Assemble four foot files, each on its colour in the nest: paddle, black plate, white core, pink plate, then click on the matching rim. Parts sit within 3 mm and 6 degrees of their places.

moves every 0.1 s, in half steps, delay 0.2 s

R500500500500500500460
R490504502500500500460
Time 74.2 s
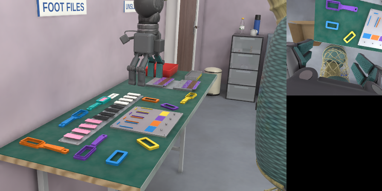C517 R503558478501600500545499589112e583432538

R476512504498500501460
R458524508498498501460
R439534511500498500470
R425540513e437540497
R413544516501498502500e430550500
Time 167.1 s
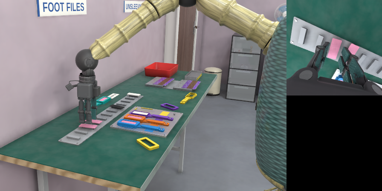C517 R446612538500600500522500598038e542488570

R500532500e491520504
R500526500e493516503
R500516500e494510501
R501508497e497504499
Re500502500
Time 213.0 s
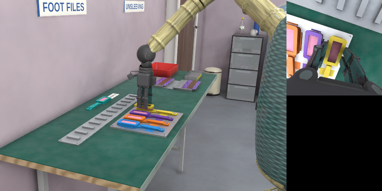C517 R504614594500600500534500594045e590473608

R500510500
R500514500
R500520500
R500528500
R500534500
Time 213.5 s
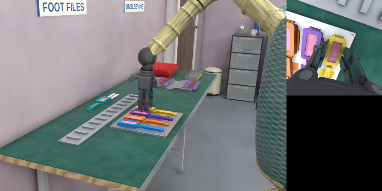C517 R505616593500600500534500594045e589474608

R500538500
R500538500
R500536500
R500524500
R500510500e505506507
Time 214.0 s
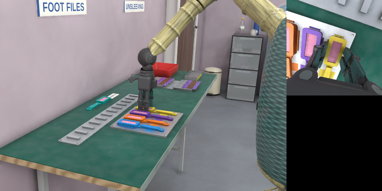C517 R505617593500600501534499594045e588474607

R500500500e507504506
R499494498e505498502
Re503496501
hold
R500498500
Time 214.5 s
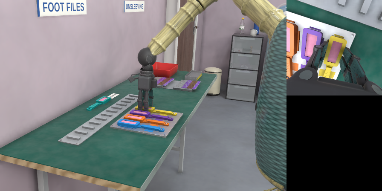C517 R504616593500600500534500594045e589474608

hold
hold
hold
R499502498
R500506500500500500510
R500506500500500500509
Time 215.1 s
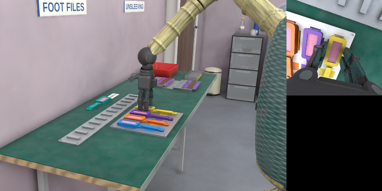C517 R505616593500600500534500594045e589474608

hold
hold
R502496499
R502484499
R501466497
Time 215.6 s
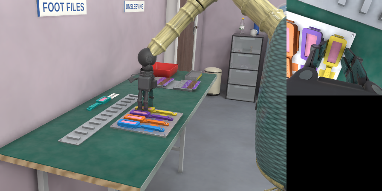C517 R505617593500600500534500594054e589474608

R501444493
R505430482500500500540
R515426459500500500540e535458485
R522432440500500500540e532454479
R525444432499500498540
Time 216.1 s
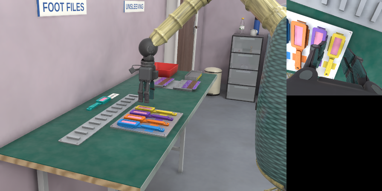C517 R506604590500600500534500594062e594468606

R523458433
R520468441
R517474453
R513482466
R509488476
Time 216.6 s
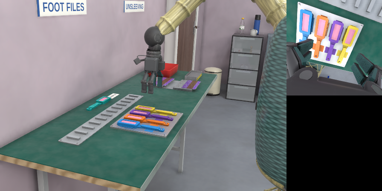C517 R512591574500600500534500594112e600456599

R503494488
hold
hold
hold
hold
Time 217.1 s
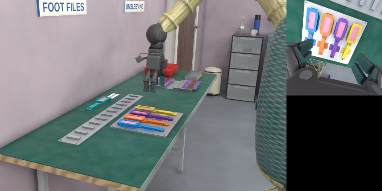C517 R513589570500600500534500594112e601453596

hold
hold
hold
hold
hold
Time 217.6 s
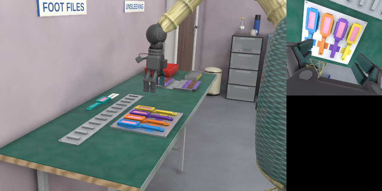C517 R513589570500600500534500594112e601453596

hold
hold
hold
hold
hold
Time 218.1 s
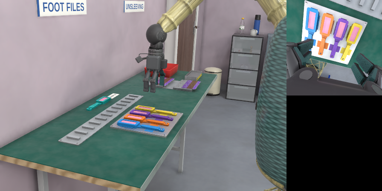C517 R513589570500600500534500594112e601453596

done
